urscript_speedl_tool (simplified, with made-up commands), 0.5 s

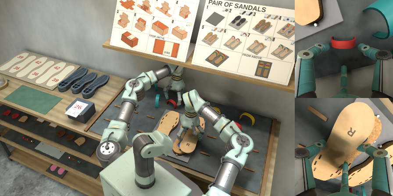R 183 1016 889, 0 100 0, -93 0 37, 79, tips 0 -58 146, 35 25 146, -33 24 146. L 144 1024 1181, 0 100 0, -96 0 28, 81, tips 0 49 147, 42 -24 147, -42 -24 146. Base. Camera 1076, -1 65 76, 100 2 0

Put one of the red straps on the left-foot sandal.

right: speedl(in_tool([0.003, 0.057, 0.008, 0.00, -0.02, 0.05]), a=5)
right: rq_move(140)
right: set_thumb([0.000, 0.000, 0.000])
right: set_index([0.000, 0.000, 0.000])
right: set_middle([0.000, 0.000, 0.000])
left: speedl(in_tool([0.019, 0.010, 0.013, 0.00, 0.00, 0.00]), a=5)
left: rq_move(109)
left: set_thumb([0.000, 0.000, 0.000])
left: set_index([0.000, 0.000, 0.000])
left: set_middle([0.000, 0.000, 0.000])
set_base([0.000, 0.000, 0.000])
